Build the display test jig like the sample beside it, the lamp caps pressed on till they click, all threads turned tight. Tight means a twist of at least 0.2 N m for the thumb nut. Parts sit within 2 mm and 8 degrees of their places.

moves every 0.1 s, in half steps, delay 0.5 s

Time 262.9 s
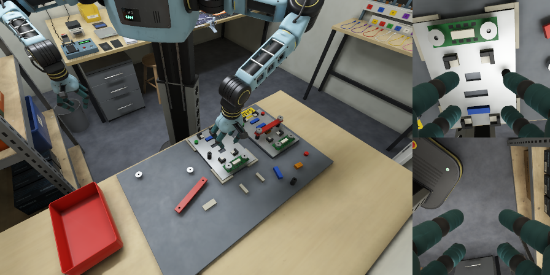C548 R370629415497600508408500462031t519477631i519524631m481524631r481477631e324555465 L515637372497600508410501457039t519527631i519472631m481472631r481528631e568548416

hold
L514498502
L533498501
L575500500
L617500500
L652498498500498500500
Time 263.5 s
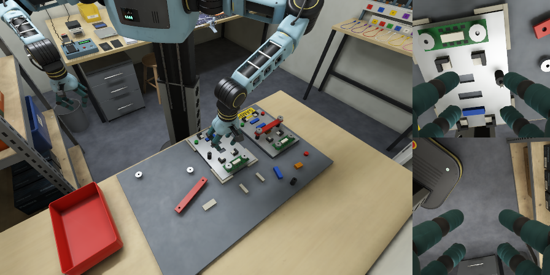C548 R368629416497600509407500464031t519477631i519524631m481524631r481477631e324555469 L513637370497600508409500459039t519527631i519472631m481472631r481528631e566548412

L670498498
L676500499
L678506498e511490545
Re500504502 L678528498e505502521
L676554499498498498500
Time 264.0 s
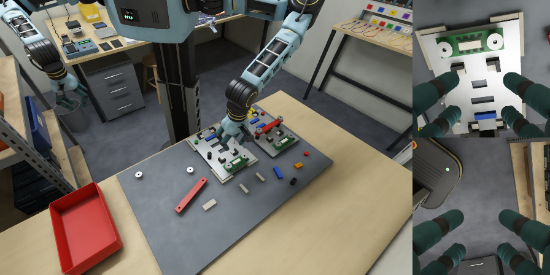C548 R368629416497600509407500464031t519477631i519524631m481524631r481477631e324555469 L523637370497600508409500459039t519527631i519472631m481472631r481528631e569547418

L664584498
L646600499
L607596497
L566580498
L530552499
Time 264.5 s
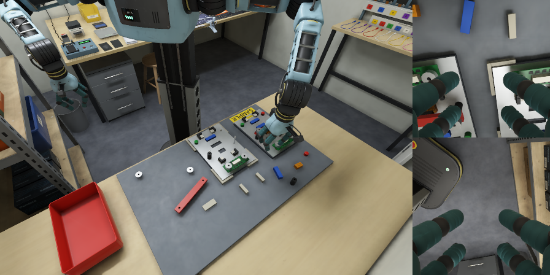C548 R369629416497600508407500464031t519477631i519524631m481524631r481477631e324555469 L560639370496600509409500458039t519527631i519472631m481472631r481528631e572544430

L510526500
hold
hold
hold
hold
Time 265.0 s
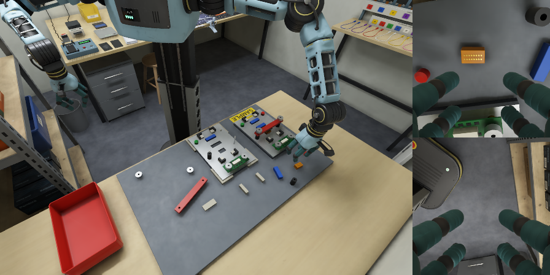C548 R369629416497600509407500464031t519477631i519524631m481524631r481477631e324555469 L587657370495600508410499457039t519527631i519472631m481472631r481528631e568550417

hold
hold
hold
L496498503
hold
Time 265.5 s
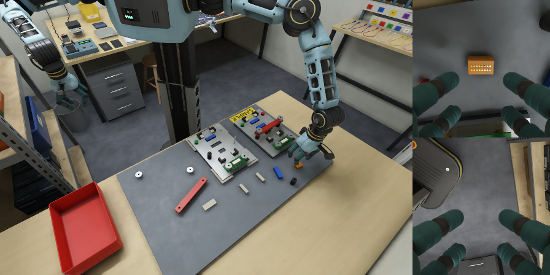C548 R369629416497600509407500464031t519477631i519524631m481524631r481477631e324555469 L589661370496600508410500457039t519527631i519472631m481472631r481528631e567551414

L498498500
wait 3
L499510506
L499522508
L499534508
L499540508t500495500i500505500m500505500r500495500
L499536504
